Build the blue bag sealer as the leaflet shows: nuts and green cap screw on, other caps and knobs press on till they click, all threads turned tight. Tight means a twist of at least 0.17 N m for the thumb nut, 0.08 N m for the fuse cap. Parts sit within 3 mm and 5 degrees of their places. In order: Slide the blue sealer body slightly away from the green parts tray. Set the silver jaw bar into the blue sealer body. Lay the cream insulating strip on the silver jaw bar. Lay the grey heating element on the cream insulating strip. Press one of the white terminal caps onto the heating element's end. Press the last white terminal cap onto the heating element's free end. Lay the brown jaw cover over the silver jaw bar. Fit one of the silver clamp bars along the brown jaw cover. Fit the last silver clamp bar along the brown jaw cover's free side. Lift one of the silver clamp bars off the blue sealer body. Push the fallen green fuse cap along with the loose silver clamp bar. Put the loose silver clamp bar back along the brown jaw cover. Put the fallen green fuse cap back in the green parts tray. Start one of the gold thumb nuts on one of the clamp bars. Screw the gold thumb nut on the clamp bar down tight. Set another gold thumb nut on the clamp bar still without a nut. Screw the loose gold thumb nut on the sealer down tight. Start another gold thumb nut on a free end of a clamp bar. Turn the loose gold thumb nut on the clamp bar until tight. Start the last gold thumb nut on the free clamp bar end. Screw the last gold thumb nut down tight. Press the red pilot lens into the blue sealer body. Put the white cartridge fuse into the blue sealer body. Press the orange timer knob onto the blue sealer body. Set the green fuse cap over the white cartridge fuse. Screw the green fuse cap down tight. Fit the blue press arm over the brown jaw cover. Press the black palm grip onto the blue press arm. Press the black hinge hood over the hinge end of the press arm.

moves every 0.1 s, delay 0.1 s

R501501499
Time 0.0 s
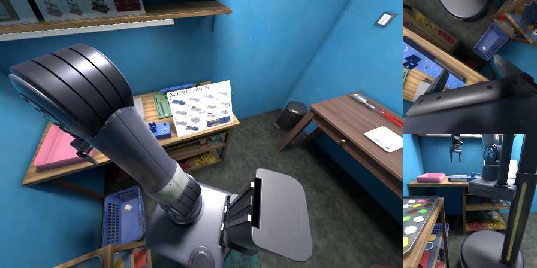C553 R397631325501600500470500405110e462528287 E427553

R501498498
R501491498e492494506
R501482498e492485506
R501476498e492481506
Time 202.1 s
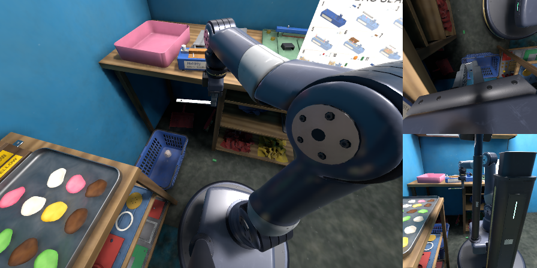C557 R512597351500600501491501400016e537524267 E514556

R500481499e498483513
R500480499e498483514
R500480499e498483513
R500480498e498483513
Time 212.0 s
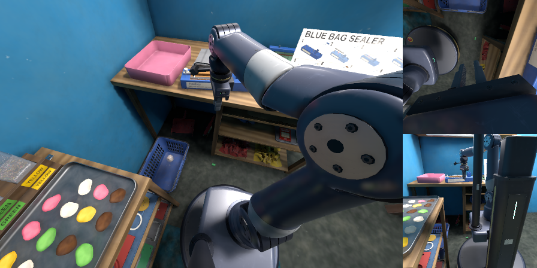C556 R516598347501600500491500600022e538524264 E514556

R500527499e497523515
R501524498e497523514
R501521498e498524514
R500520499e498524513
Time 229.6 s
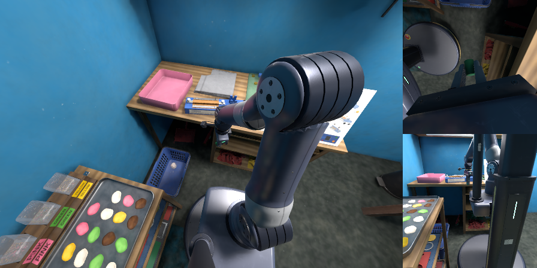C557 R523658338500600500492500600022e534531285 E514556

R500487499e500492513
R500481499e500487513
R500477499e501484510
R500475498e501484509
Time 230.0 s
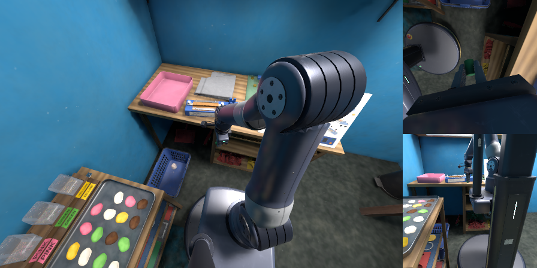C557 R523658338500600500492500600022e534531284 E514556

R500477499e500485511
R500479499e500485513
R500480498e500485514
R500478498e500484513
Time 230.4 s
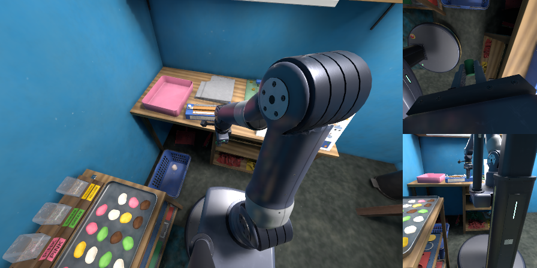C557 R523657338500600500492500600022e534531283 E514556

R500479498e500485513
R500479499e500485513
R501480499e500486514
R501481499e500486514
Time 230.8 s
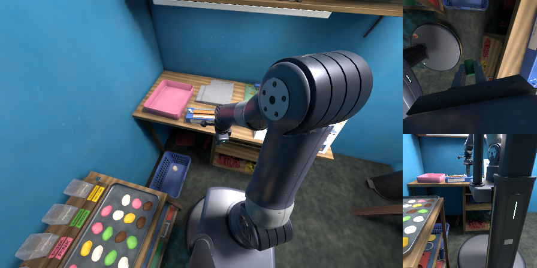C557 R523657338500600500492500600022e534531283 E514556

R500481498e500486514
R500480498e500486514
R500480498e500486514
R500481498e500486515
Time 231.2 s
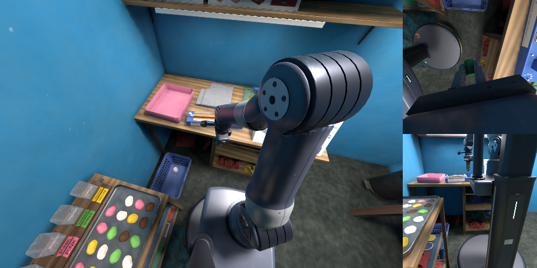C557 R523657338500600500492500600022e534531283 E514556

R500485498e499487518
R500491499e499493519
hold
hold
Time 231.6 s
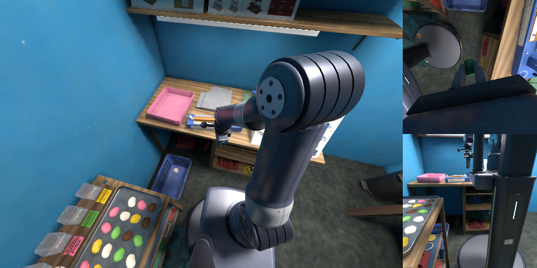C556 R523659338500600500492500600022e534531284 E514556

hold
hold
hold
B502500500
B509500500
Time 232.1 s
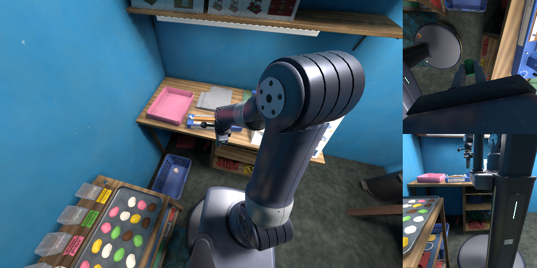C557 R523659338500600500492500600022e534531284 E514556

B520500500
B533500500
B545500500
B553499500
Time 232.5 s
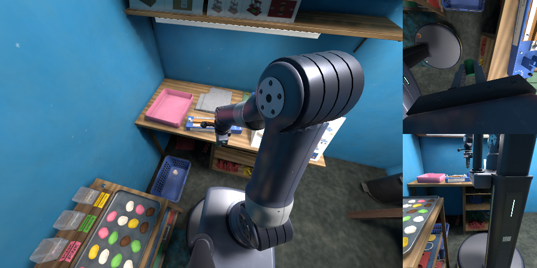C556 R523659339500600500492500600022e535531288 E514556

B559499500
B564500500
R500500498 B565500500
B560500501
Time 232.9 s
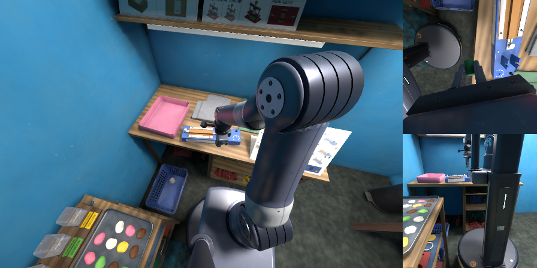C556 R524657341500600501492499600022e536531295 E514556

B557500500
B551499500
B542499500
B530500500
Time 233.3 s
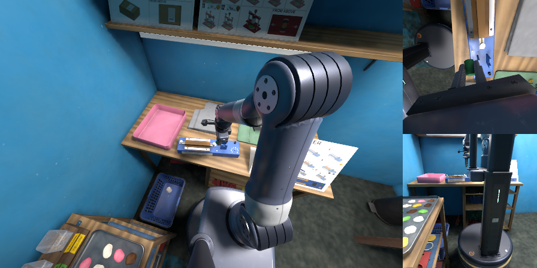C556 R524658343500600500492500600022e536532295 E514556

B517500500
hold
hold
hold
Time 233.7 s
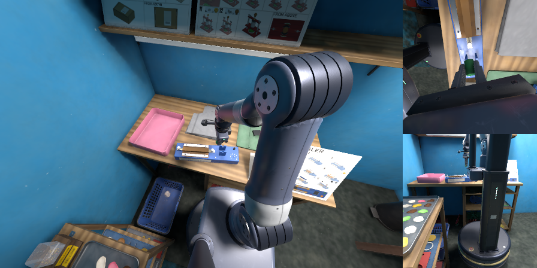C556 R524658343500600500492500600022e535532293 E514556

hold
hold
hold
hold
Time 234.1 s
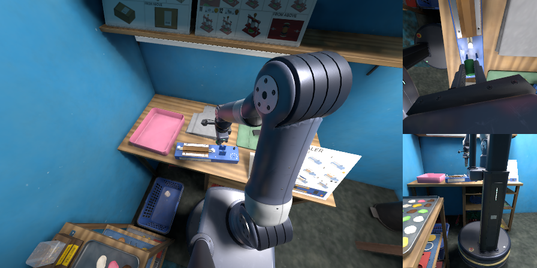C556 R524658344500600500492500600022e535532294 E514556

R510502509500498500500
R520504520500496499500
R530506530501495497500
R536507537503494493500
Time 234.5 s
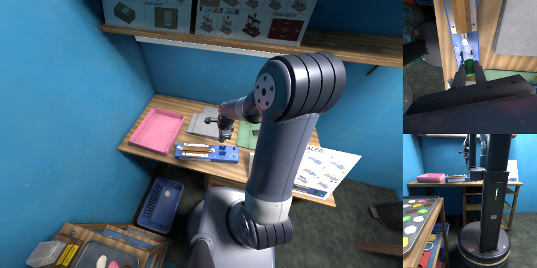C556 R532660352501600500487500599022e538535299 E514556

R541507541505493488500
R544507544506492485500
R545508544506492484500
R546508543506493483500
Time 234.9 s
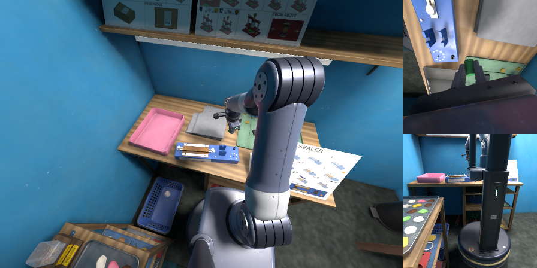C556 R550664370520598508476497597022e541542310 E514556

R548509541505493483500
R550510539505493483500
R551512536505493483500
R552513532505494483500
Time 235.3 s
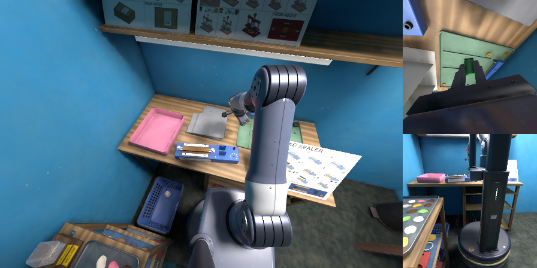C556 R571669387541590517465499594022e545553321 E514556

R554514530505496483500
R554515528506498484500
R552517526506500486500
R549519524506500489500
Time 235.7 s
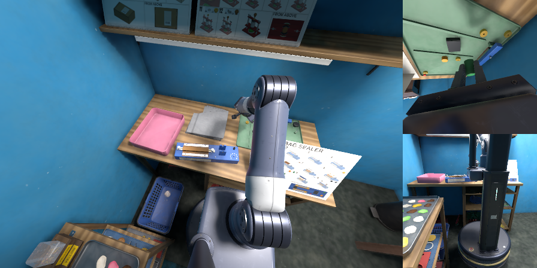C556 R594676399559577524462501592022e553566330 E514556

R541522520504500493500
R533525516
R522526511
R513525506
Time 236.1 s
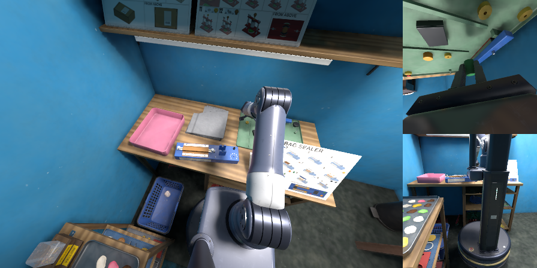C556 R608687406564572526462500593022e560581336 E514556

R505520502
R501515500
R500507499
hold
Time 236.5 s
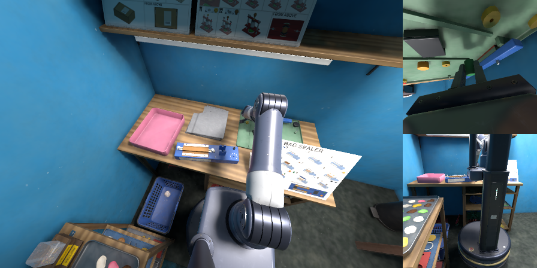C556 R610694407564572526462500592022e561587338 E514556

hold
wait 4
R500498499
hold
hold
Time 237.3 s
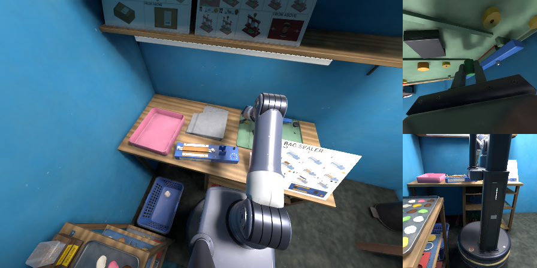C556 R610694407564572526462500592022e561586338 E514556

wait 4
R500506499
R500513499
R500517499
R500517499
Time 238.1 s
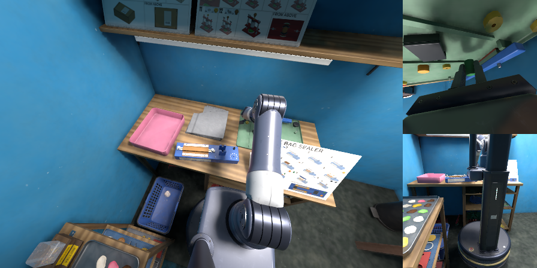C556 R610697407564572526462500592022e561590339 E514556

R500513499
R501508499
R500504499
R500501499
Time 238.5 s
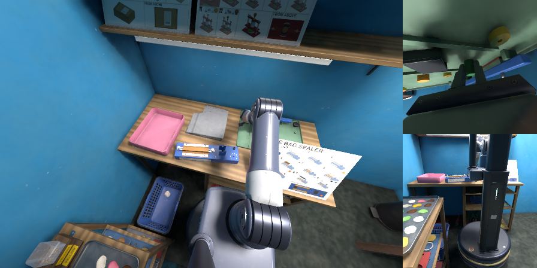C556 R610703407564572526462500592022e562594340 E514556

hold
hold
R500500499500499500515
hold
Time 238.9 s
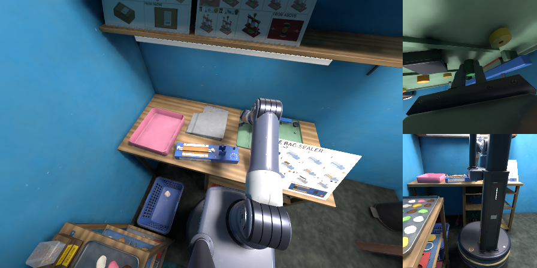C556 R610703407564572527461500592026e562594340 E514556

hold
hold
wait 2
R500488499
R500477499500500501500
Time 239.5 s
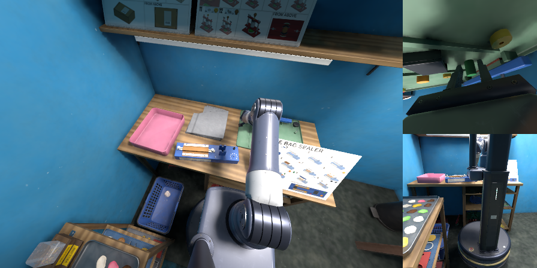C556 R610702407564572527461500592037e562592340 E514556

R497476500497497506500
R494480501494494511500
R492483502493491514500
R490484502492490515500
